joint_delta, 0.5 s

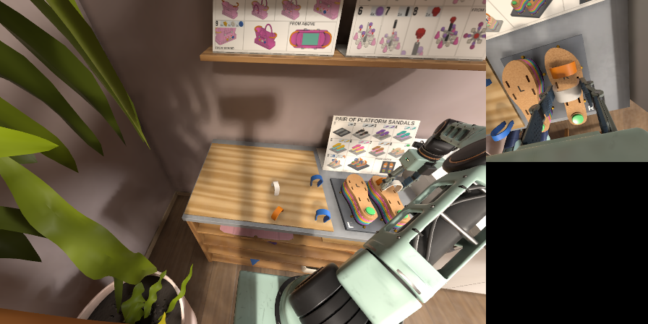R joints 54 59 22 55 -19 69 -35, 503 -456 129, 0 1 -100, 0 -100 -1, 60. Torso joints 376. Base. Camera 0 144 714, 69 8 -72, 12 -99 0

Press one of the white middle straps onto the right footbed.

R498506497500498492502491 B500500500
